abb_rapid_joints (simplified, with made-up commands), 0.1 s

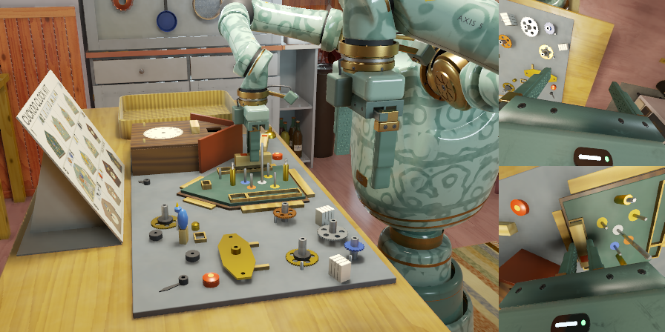R joints 113 25 -109 120 -111 87 -113, 394 -73 64, 0 0 -100, 1 100 0, 19. L joints 166 84 -131 114 162 -143 86, 368 441 235, 0 0 -100, 0 100 0, 110. Torso joints 274. Base. Camera 641 1027 475, -20 -91 -36, -98 21 -1
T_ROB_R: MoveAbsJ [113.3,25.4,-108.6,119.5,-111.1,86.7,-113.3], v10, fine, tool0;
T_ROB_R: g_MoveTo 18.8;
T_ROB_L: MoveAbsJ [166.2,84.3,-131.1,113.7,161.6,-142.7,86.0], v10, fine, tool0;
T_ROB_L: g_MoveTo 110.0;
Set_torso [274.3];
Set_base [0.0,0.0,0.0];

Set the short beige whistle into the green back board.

T_ROB_R: MoveAbsJ [112.4,25.3,-109.3,119.2,-112.1,85.9,-113.1], v60, fine, tool0;
T_ROB_R: g_MoveTo 0.0;
Set_base [0.1,0.1,0.0];
